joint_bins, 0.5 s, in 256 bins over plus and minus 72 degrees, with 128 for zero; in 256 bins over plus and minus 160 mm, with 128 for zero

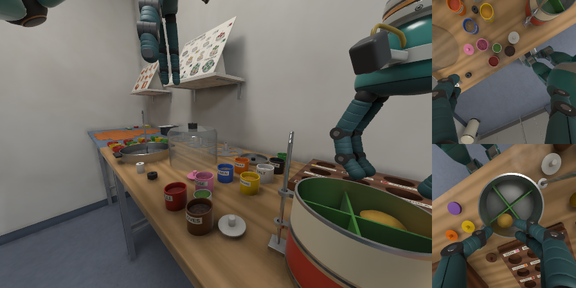R joints 103 28 -73 87 98 -95 16, 419 35 155, -3 -5 -100, 42 90 -6, 36, tips 0 -27 145, 12 26 147, -12 26 147. L joints 81 96 -37 127 -58 107 -66, 290 307 286, -1 1 -100, -57 -82 0, 126, tips 0 82 142, 12 -81 143, -12 -81 142. Torso joints 482. Base. Head 46 14. Camera 173 67 228, 68 70 -25, 72 -70 0

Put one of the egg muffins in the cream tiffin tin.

136 132 137 127 135 121 127 75 128 128 128 128 129 128 128 128 128 128 128 128 128 128 128 128 255 128 128 128 128 128 128 128 128 128 128 128 128 128 128 128
